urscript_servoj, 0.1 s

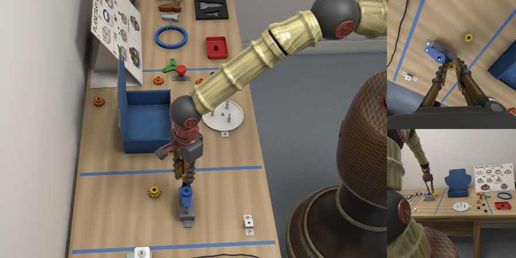R joints -37 41 23 63 0 52 159, 613 437 907, 0 0 -100, 85 -53 0, 23. Torso joints 246. Camera 334 1212 2105, 20 -61 -77, -94 -33 2
servoj([-0.6423, 0.7149, 0.4081, 1.0948, 0.0014, 0.9163, 2.7730])
rq_move(211)
set_torso([0.246])

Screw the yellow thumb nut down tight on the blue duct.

servoj([-0.6427, 0.7165, 0.4072, 1.0933, 0.0009, 0.9185, 2.9204])
rq_move(192)
